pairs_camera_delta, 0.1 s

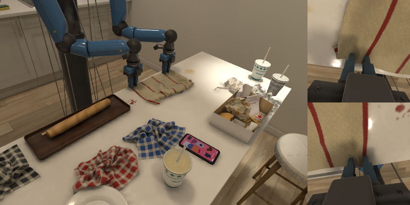R -117 -99 1107, -9 78 62, -68 41 -61, 21. L 75 -198 1257, -9 78 63, -68 41 -61, 21. Base. Camera 1560, 9 -77 -63

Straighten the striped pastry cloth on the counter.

R: position x=+0 y=+2 z=+3 rotation rx=+0.0 ry=-0.2 rz=+0.2 grip=-1 | L: position x=+0 y=+2 z=+0 grip=-1 | base forward=+0 left=+0 turn_left=+0.0
